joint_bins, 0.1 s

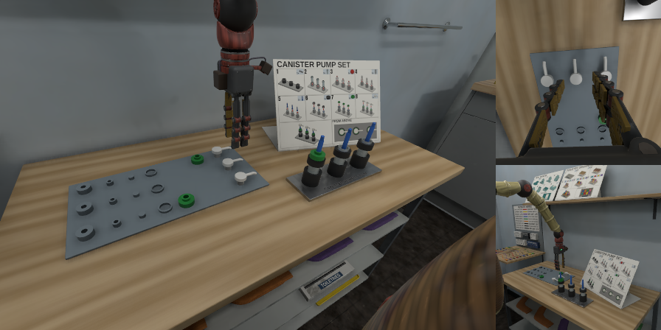R joints -5 42 33 72 -1 33 -95, 671 51 117, -1 -1 -100, -98 -19 1, 52. Torso joints 409. Base. Camera 156 201 397, 76 -29 -57, -32 -95 6

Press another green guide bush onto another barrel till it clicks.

123 138 124 118 128 132 133 100 128 128 128 128
